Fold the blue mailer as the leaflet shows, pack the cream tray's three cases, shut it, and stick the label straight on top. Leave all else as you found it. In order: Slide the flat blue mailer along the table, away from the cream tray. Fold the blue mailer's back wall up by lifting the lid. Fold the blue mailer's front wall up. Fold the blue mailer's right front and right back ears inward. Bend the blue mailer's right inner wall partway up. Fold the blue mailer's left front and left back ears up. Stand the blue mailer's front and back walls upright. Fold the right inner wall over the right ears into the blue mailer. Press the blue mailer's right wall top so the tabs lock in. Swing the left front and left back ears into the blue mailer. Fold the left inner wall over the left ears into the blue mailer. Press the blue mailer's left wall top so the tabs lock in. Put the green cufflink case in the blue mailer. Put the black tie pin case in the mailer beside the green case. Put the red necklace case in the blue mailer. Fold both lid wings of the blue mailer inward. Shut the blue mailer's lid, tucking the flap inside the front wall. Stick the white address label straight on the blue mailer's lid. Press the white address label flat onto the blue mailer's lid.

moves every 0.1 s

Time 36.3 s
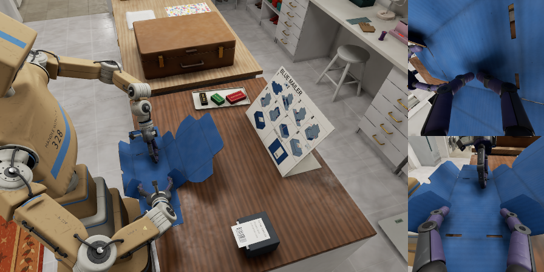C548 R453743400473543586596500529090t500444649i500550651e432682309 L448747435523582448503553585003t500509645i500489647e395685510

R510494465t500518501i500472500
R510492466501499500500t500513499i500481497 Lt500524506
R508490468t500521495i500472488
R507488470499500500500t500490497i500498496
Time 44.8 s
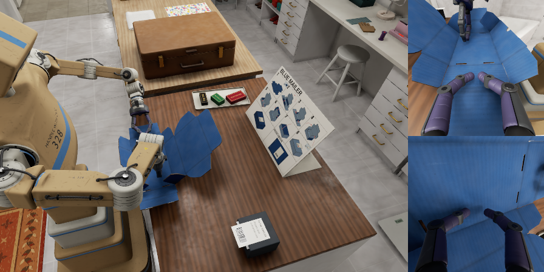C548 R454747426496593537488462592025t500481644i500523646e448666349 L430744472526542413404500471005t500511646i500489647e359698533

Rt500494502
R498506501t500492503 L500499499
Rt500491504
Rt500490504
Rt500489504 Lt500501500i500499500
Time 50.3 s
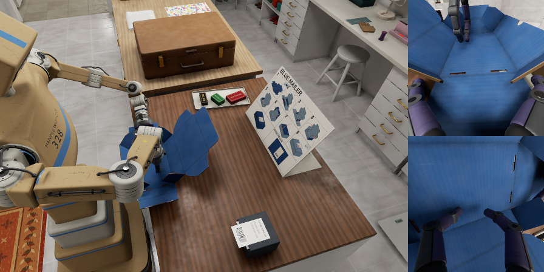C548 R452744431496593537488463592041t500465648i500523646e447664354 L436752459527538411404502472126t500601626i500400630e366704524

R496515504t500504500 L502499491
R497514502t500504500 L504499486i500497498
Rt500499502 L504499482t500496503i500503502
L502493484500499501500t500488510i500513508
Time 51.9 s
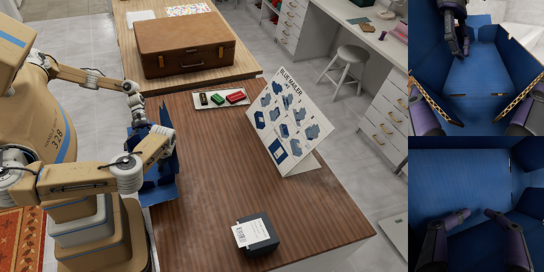C548 R453747432474590535493462592025t500481644i500523646e446666361 L437745452530537412405501467126t500595631i500405633e363706524

R499509499500497514500t500481505
R498508499500498510500t500480505
R497508499500499506500t500479505
Rt500479505
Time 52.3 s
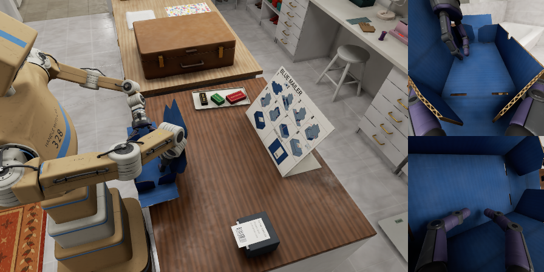C548 R453747432462586533496462593025t500481644i500523646e443665372 L437745453530537412406500467126t500595631i500403632e363706524

Rt500478505 Li500504503
hold
R496508498501500501500t500477505
Li500505503
Rt500477505
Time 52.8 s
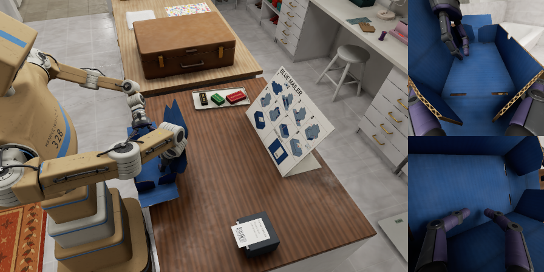C548 R453746432462586534496462592026t500481644i500523646e442665373 L437745453531537412406500467126t500594632i500403632e363706524

Rt500476505
L499504499
L498510499i500504503
Rt500475505 L497514499t500497502i500505503
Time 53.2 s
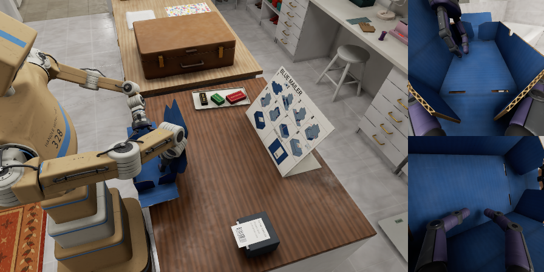C548 R453746433462586534496462592026t500480644i500523646e442665373 L436748453531537412406500467126t500594632i500405633e363706523

L497514499t500498502i500504503
L498510499t500499501i500501501
Rt500475505 Lt500501499i500498499
Rt500474505 Lt500503497i500496497
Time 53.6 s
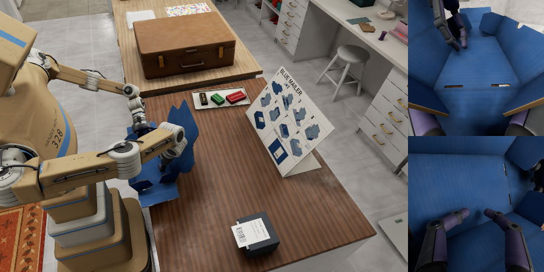C548 R453746433462586534496462592026t500480644i500523646e442665373 L436751453531537412406501467126t500595632i500404633e363707522

Li500497498
hold
Rt500474505
Rt500473505
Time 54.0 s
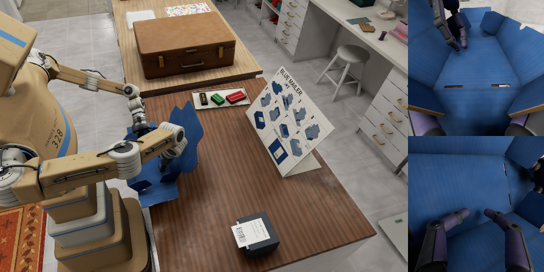C548 R453746433462586534496462592026t500480644i500523646e442665373 L436751453531537412406500467126t500597629i500402631e363707522

hold
hold
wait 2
L499493499500499500500t500492508
L499488500t500490509
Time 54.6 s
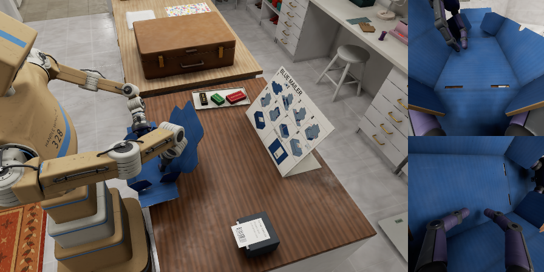C548 R453746433462586534496462592027t500479645i500523646e442665373 L436751453531537413406500467126t500596630i500402631e362707523

Rt500473505 L500486500500499500500t500499501i500506504
L501485499500498500500t500501498i500511507
L501487498t500498501i500517510
L499490498t500493504
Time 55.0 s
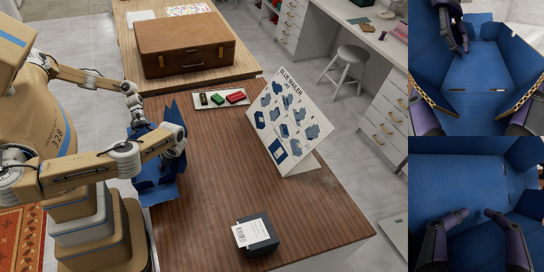C548 R453746433462586534496462592027t500479645i500523646e442665373 L436746454533537413406500465126t500595631i500407635e360707524

L499493499t500492506i500511506
L500494498t500493504i500510505
R496510497t500474504 L500495498t500492505i500514506
R496510497501499500500 L499496499t500491505i500516507
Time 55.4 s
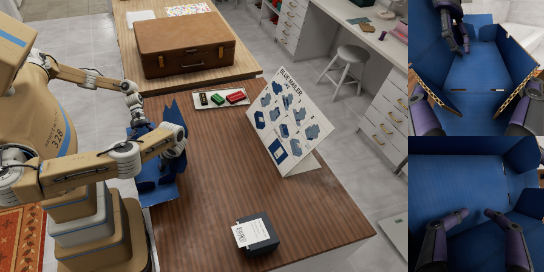C548 R453746433462586534496462592028t500479645i500523646e442665373 L435745454533537413407499464126t500589636i500412637e360707524

L499497499t500491505i500516507
R496510497501498500500 Lt500491505i500516508
Lt500491505i500518508
Lt500490505i500519508
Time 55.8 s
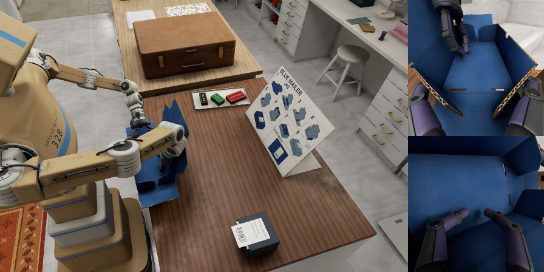C548 R453746433461586533494462592027t500479645i500523646e442665374 L435745454533537413407499464126t500588636i500413638e360707525

Li500521508
Lt500489506i500522509
Lt500488506i500523509
hold
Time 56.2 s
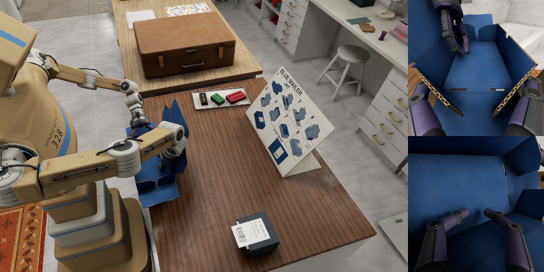C548 R453746433461586533493462592027t500479645i500523646e442665374 L435745454533537413407499464126t500588637i500414638e360707525

Rt500475504 Lt500486506i500525509
L500497498501500499500t500485507i500526510
L499496498t500484507i500528510
L499495497
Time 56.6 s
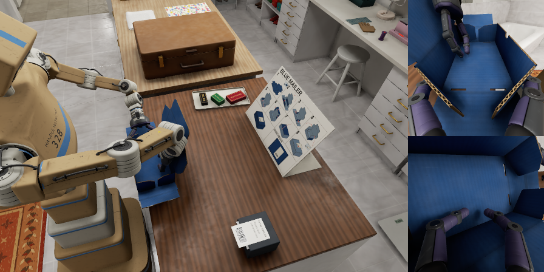C548 R453746433461586533493462592027t500479645i500523646e442665374 L435745454533538413407499464126t500587637i500415639e359707525

L499495496
Rt500475504 L499494495
L499493495500500499500
L500492495
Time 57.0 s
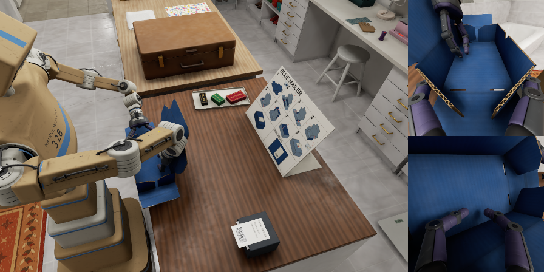C548 R453746433461586533494462592028t500478644i500523646e442665374 L434745454534538414407499463126t500586637i500415639e358707525

Rt500476504
hold
Li500528510
hold
R496511497501500498500t500477505 Lt500484507i500531510
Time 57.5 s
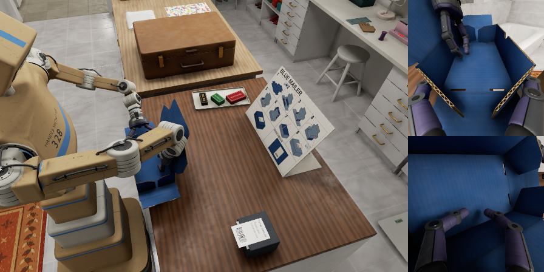C548 R453746433461586532494462592028t500478644i500523646e442665374 L434744454534537414407499463126t500586637i500416639e358708525

R494511497501500490500 L501496497
R494510497502501483500 L500498498
R494509497504502481500t500477505 L500498498501501499500t500482508i500532510
R495508498504502484500 L500499498
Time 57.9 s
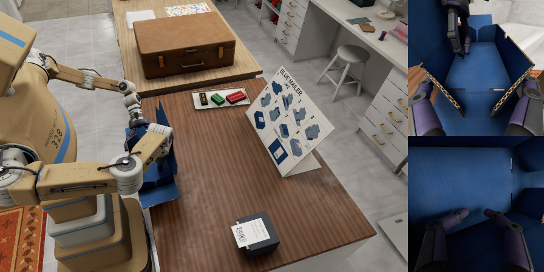C548 R452746432483592535486463592028t500478644i500523646e446666360 L434745454534537414407500463126t500585638i500419640e358708525

R496508498503501490500 L500499498
R498508498502501495500t500478505 L500500498
R499509497
hold
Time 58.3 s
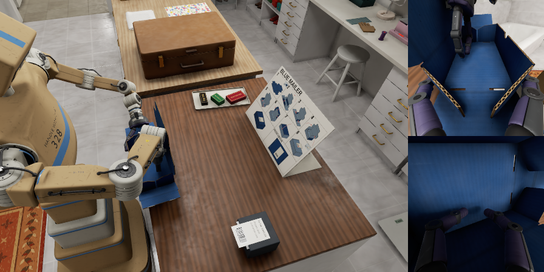C548 R451746433491593536484463591030t500477645i500523646e446667356 L434745454534537414407500463126t500585638i500419640e358708525

Rt500480504
Rt500481504
Lt500488505i500520507
Rt500482504 Lt500497501i500504502
Lt500499500i500501500
Lt500499501i500501501
Rt500483504 Lt500503499i500497499
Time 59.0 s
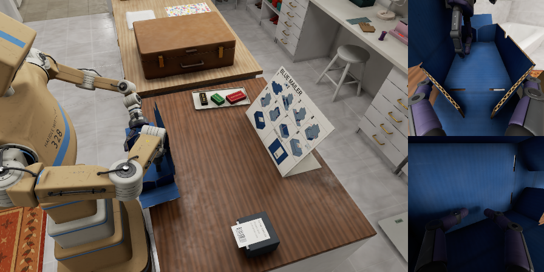C548 R451746433491593536484463591029t500477645i500523646e446667356 L434745454534537414407500463126t500587637i500416639e358708525

Lt500500501i500503502
Rt500483505 Lt500495503i500510505
L499499499
Li500509505
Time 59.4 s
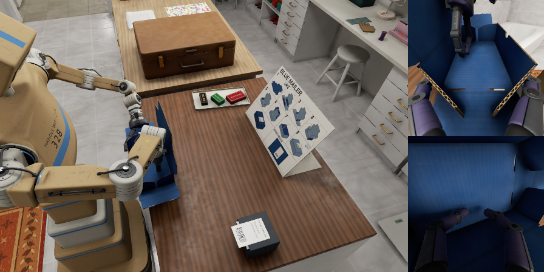C548 R451746432491593536484463591028t500478646i500523646e446667356 L434745454534538414407500463126t500588637i500416639e358707525

Rt500483504 Lt500497502i500506503
Li500504502
R499506499 Lt500499501i500503502
R497492500501500499500 L500500498t500499500i500501501
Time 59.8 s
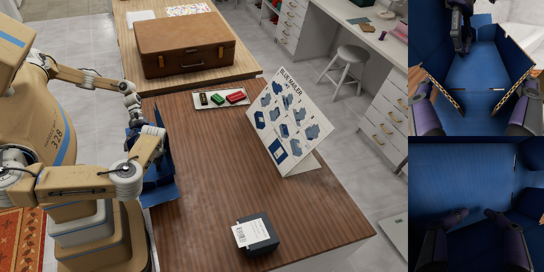C548 R451746432491593536484463591028t500478646i500523646e446667356 L434745454534538414407500463126t500588637i500416640e358707525

R495476500501500498500e503485496 L500501498t500501500i500500501
R495460498502500498500t500491501 Li500501500
R494453493503500499500t500509498 Li500501500
R493457479506499500500t500513497 Lt500498501
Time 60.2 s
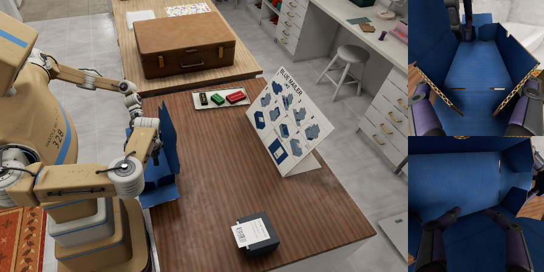C548 R450732432493592538483461591042t500464649i500523646e448659353 L435746454534538414407500464126t500591636i500413638e358708525

R492468464509498501500t500512497 Li500501501
R490480449513497502500 Lt500499500
R487489439516497502500 Li500503502
R486495435517497502500 Lt500498501i500505503
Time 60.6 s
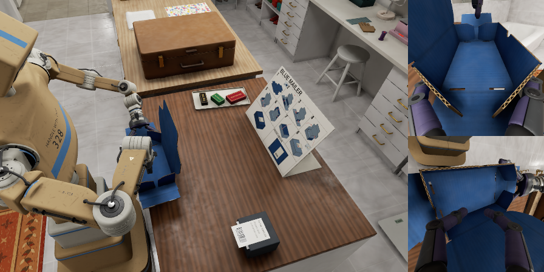C548 R446722413491584553481446582030t500476646i500523646e444661322 L434746454534538414407500464126t500591635i500411637e358708525

R485499434518498501500e449510409 Lt500497502i500506503
R485507436521501500500 Lt500496503i500508504
R484515436525505499500 Li500508504
R484522439527510498500 Lt500495503
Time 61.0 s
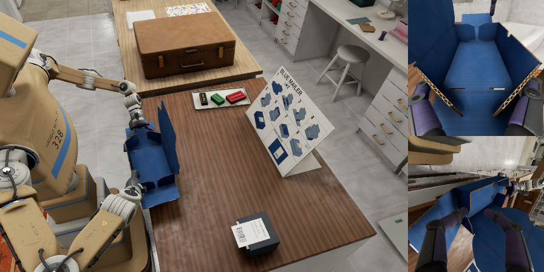C548 R440725387493564576483424563030t500476646i500523646e418664287 L434746453534538414407500464126t500591636i500413638e358708525

R487527443528513497500 Lt500496502i500506503
R493532451526516497500 Lt500498501i500504502
R499536459524517497500 Li500503502
R508533477518515497500 Li500504502
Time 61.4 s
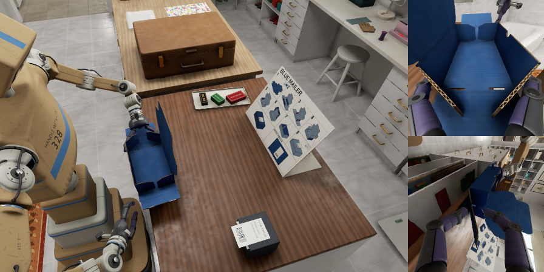C548 R438736367513532594490406533030t500476646i500523646e403665278 L434746453534538414407500464126t500590636i500413638e358708525

R514526492512511498500t500495500i500505500 Lt500497501
R517514505506505500500
R515503513500499501500t500494500i500507500 Lt500497502
R511495517496493501500t500496500 Lt500495503i500508504
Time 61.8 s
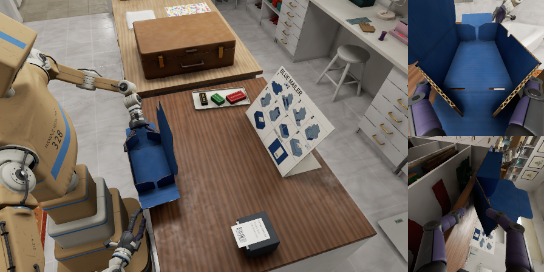C548 R445743366520522595491403524040t500471646i500528646e407676283 L435746453534538414407500464126t500590636i500414638e358708525

R506489519494489502500t500494500i500507500 Lt500493504i500513506
R503484521494488503500i500506500 Li500512506
R502481524494487502500i500506500 Lt500496503i500510505
R504480526494487502500e520492510 Lt500497502i500507503
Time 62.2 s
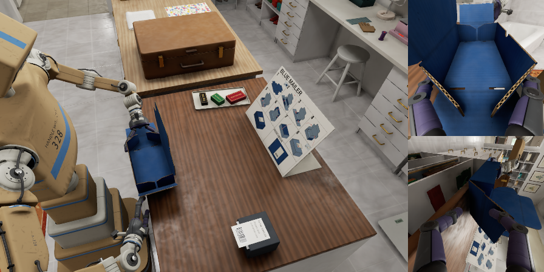C548 R447739374506528596490405529050t500466646i500533646e411672284 L435745453534538414407500463126t500587637i500416640e358708525

R506482527495487503500 Lt500498501i500505502
R508485528496488503500 Lt500499500i500503501
R509489527497489503500 Lt500498501i500506503
R510492527498490503500 Lt500490505i500517507
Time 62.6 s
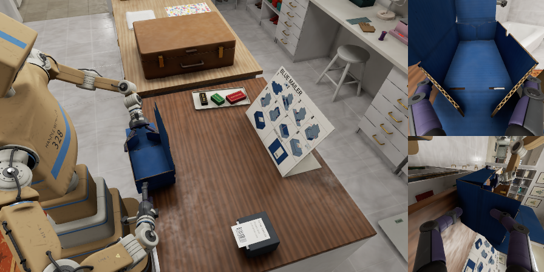C548 R450732386486535593488406533053t500465646i500535646e421671291 L435746453534538414407500464126t500588637i500416639e358708525

R510494524498492503500 Lt500482508i500530510
R506496515499495502500 Lt500481508i500533510
Ri500501501 Li500532509
Lt500482507
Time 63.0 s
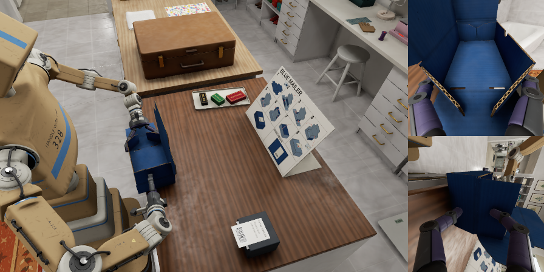C548 R453731392477535591488406533053t500465646i500535646e428672298 L435745453534538414407500463126t500585638i500418640e358708525

hold
Ri500501500 Li500532509
hold
R498499503500502499500t500501500i500499500
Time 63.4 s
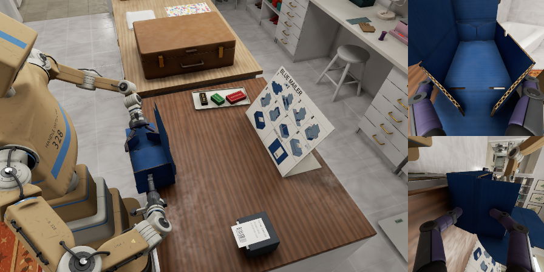C548 R453731392478535591488406533052t500465646i500534646e428672297 L435745453534538414407500463126t500585638i500418640e358708525

R496501508503508498500t500505499i500493499
R494502513504514496500t500506499i500491499
R493503514501513495500t500500501i500500501
R494503512496509495500t500497501i500503501 Lt500488506i500522508
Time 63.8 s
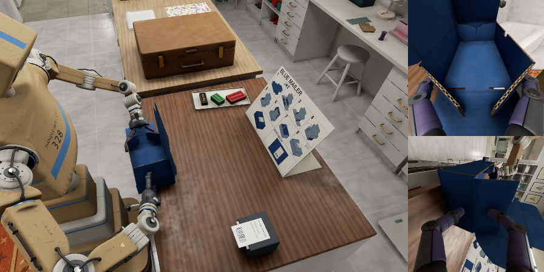C548 R451732396492533594488406532043t500470645i500529646e424675294 L434745453534538414407500463126t500585638i500418640e358708525

R495504511491504495500i500505501 Lt500497502i500506503
R496503510487500495500t500498500i500506501 Lt500501499i500499499
R496503509485498496500 Lt500502498i500498498
R496502507486498496500i500503501 Li500499499
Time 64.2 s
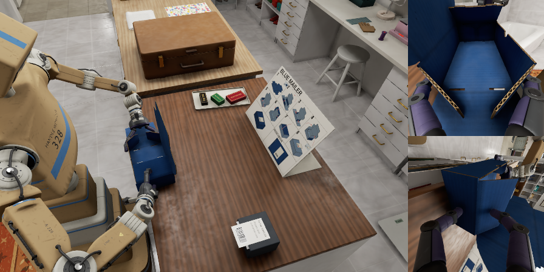C548 R450734400497549587482414548052t500466646i500535646e425673295 L434746453534538414407500463126t500587637i500415638e358708525

R497501505490499497500
R498500503493499498500i500500501
hold
R498500501i500498500 Li500502501
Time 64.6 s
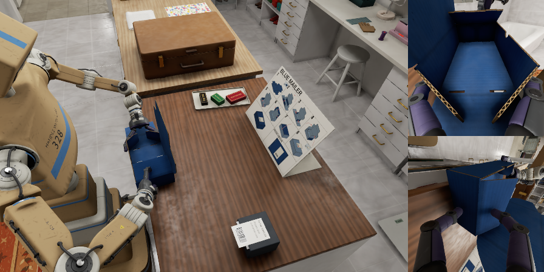C548 R450734401498556583480418554054t500466646i500537647e427671297 L434746453534538414407500464126t500588636i500414638e358708525

Ri500498500
Ri500497500 Li500503502
Lt500502498i500500501
Ri500496500 Li500499500
R498501502497500499500t500501500i500498500
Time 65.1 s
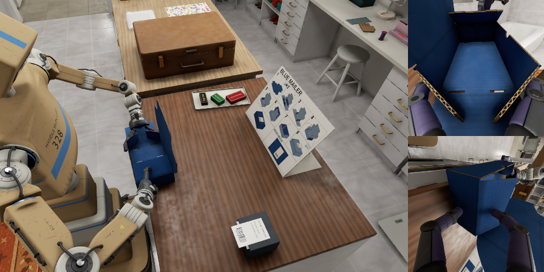C548 R450734401498556583480418554053t500466646i500536647e428671297 L434746453534538414407500464126t500589635i500413638e358708525

R496503507486500495500t500505499i500493499e516491516 Li500501500
R494505512474499491500t500508498i500487497
R494506513469499489500t500506499i500490498 Lt500499501
R495508511469500488500t500502500i500495500 Li500502501
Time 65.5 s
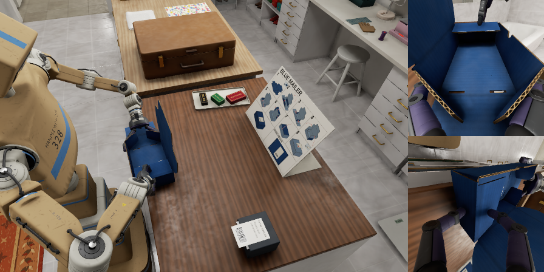C548 R449737404504577564472440575039t500473645i500528645e437666308 L434746453534538414407500464126t500591633i500412637e358708525

R496509508470500488500t500495502i500503502
R497510506471500489500t500500501i500499501 Li500502501
R500510503474500492500t500505499i500492499 Lt500498501i500503501
R502509501477500495500 Lt500498502
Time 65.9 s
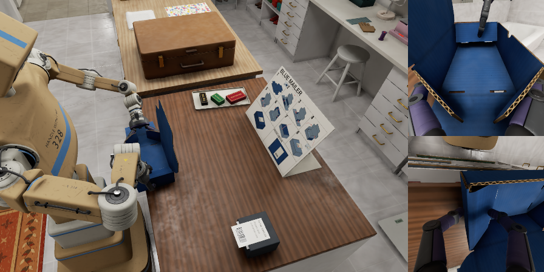C548 R448742406517594530466477591041t500471646i500529646e448659335 L434746454534538414407500464126t500591634i500412637e358708525

R502508500481500498500t500506499i500492499e503486554
R502507499485500500500t500506499i500494499e499486543
R503506498488500502500t500507499i500494499e498490531 Li500502502
R503505497491500504500t500507499i500492499e498495520
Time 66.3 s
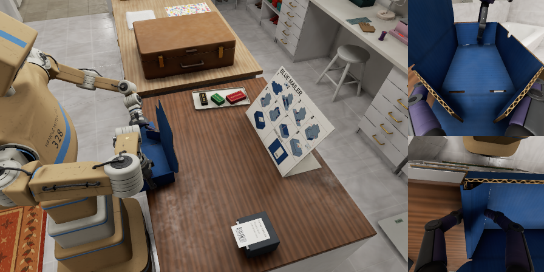C548 R449745406518598510465497594030t500476645i500523645e448654353 L434746454533538414407500464126t500591634i500413637e358707524

R503503497494500505500t500507499i500492499e499499511 Lt500497501
R503502496497500505500t500508498i500491498 Le501499502
R503501496498500505500t500508498i500490498 Lt500497501
R503501496499500504500t500509498i500489498 Li500504502
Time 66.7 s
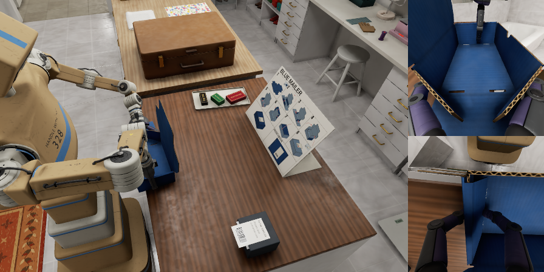C548 R450746405511599503465501594021t500481644i500519644e448653355 L434746454534538414407500464126t500590634i500412637e358707525

R502501496499500503500t500509497i500487496
R502500495500500502500t500509497i500485495
R501500495500500502500t500509497i500483495 Lt500499501
Rt500510496i500482494 Li500504502
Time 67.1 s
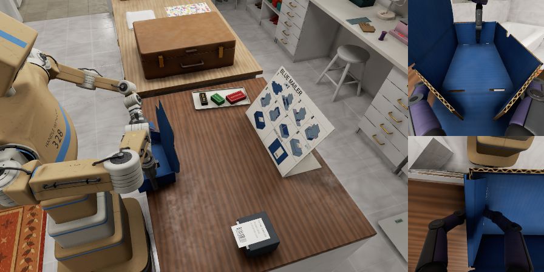C548 R451746404506600503465499594020t500482644i500519645e448653354 L434746453534538414407500464126t500589635i500412637e358707525

Rt500511496i500481493
Ri500480493
Rt500512495i500478492
Lt500499500
Rt500514494i500476490
R500501496
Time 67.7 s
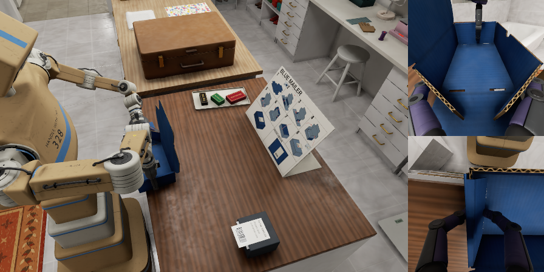C548 R451746404505600503465499594020t500483644i500519645e448653354 L434746454534538414407500464126t500590634i500413637e358707525

Rt500516493i500474489 Lt500499500
Lt500499500i500503502
R500500497t500517493i500472488
Rt500517492i500471487 Lt500500501
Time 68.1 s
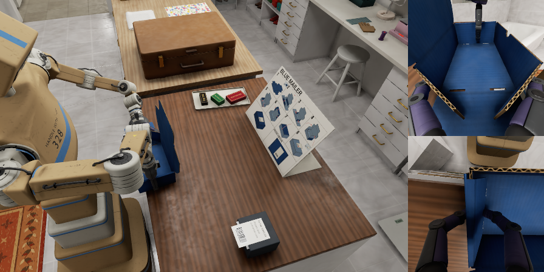C548 R451746404505600503465499594019t500483644i500518644e448653354 L434746454534538414407500464126t500590634i500413638e358707525

hold
Lt500499501
Rt500518492 Li500502501
hold
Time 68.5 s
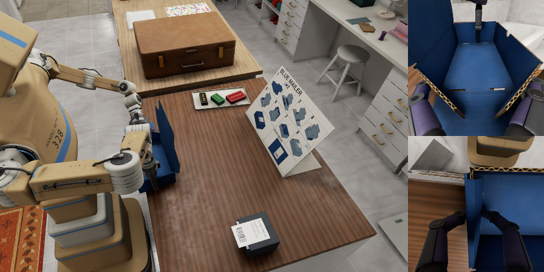C548 R451746404505600503465499594014t500484644i500514644e448653354 L434746453534538414407500464126t500591634i500414638e358707525

Rt500519492i500476489
Rt500513495i500484494 Li500501501
Rt500507498i500493498
Ri500497499 Li500501501
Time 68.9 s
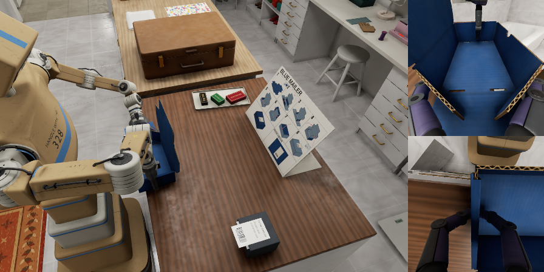C548 R451746403506600502465500594005t500487643i500509643e448653354 L434746454534538414407500464126t500591634i500412637e358707525

Rt500507497i500493497 Li500502501
Rt500509496i500491496 Li500503501
Rt500511495i500488494
Rt500505498i500494497 Lt500503499i500503502
R498498500500499500500t500499500i500501500 Lt500500501i500507504
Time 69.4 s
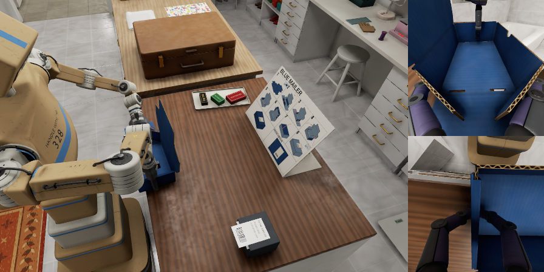C548 R451746403505600502465500594005t500488643i500509643e448653354 L434746454534538414407500464126t500593633i500413637e358707525

R497497500t500497500i500502500 Lt500496503i500512506
R498496499t500496500i500504500 Lt500494504i500509505
R498491499500499500500t500500499i500502500 Lt500496503i500505503
R499482499t500499500i500503501 Lt500498501i500501501
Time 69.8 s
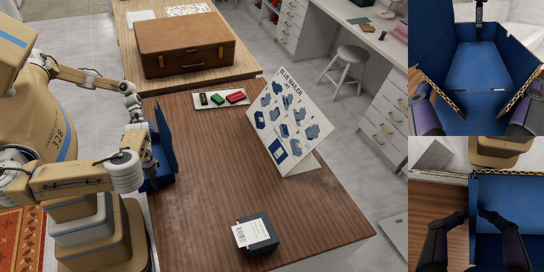C548 R451744403505600502464500593012t500483644i500512643e448652354 L434746454534538414407500464126t500592634i500416640e358707525

R499472499500500500500t500484501i500517502e498474500 Lt500499500i500499500
R499464499501501501500t500480502i500518503e496463498 Lt500501499i500498499
R499463498501506504500t500485501i500515502e495465495 Li500498499
R500470498503513508500t500491501i500514501e497480489
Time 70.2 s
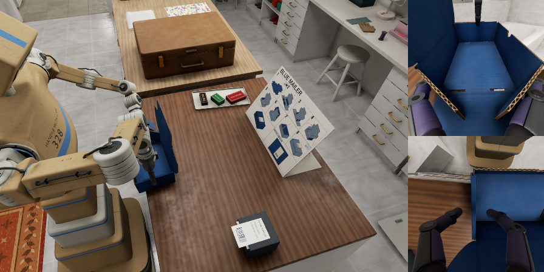C548 R451731403504600503467498594045t500466645i500528646e446640352 L434746454534538414407500464126t500593633i500413638e358707525

R501480498505521513500e500496484
R501489498508530517500 Lt500501500
R501496497509535520500i500504500
R501498496510537522500
